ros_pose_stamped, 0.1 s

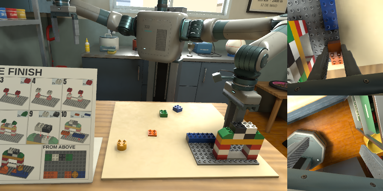R 484 -359 270, 0 0 -100, 0 -100 0, 128. L 586 492 51, 0 0 -100, -87 -49 0, 31. Base. Camera 1198 438 399, -84 -39 -39, -44 90 5
right_pose: {position: {x: 0.4837, y: -0.3593, z: 0.2704}, orientation: {x: -1.000, y: 0.000, z: 0.001, w: 0.000}}
right_gripper: {position: 0.1280}
left_pose: {position: {x: 0.5856, y: 0.4923, z: 0.0508}, orientation: {x: -0.863, y: 0.505, z: -0.001, w: 0.000}}
left_gripper: {position: 0.0306}
base: {forward: 0.0000, left: 0.0000, turn_left: 0.000}

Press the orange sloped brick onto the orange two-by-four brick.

right_pose: {position: {x: 0.4844, y: -0.3587, z: 0.2709}, orientation: {x: -1.000, y: 0.000, z: 0.001, w: 0.000}}
left_pose: {position: {x: 0.5861, y: 0.4928, z: 0.0533}, orientation: {x: -0.863, y: 0.505, z: -0.001, w: 0.000}}
left_gripper: {position: 0.0185}
base: {forward: 0.0001, left: 0.0000, turn_left: 0.000}
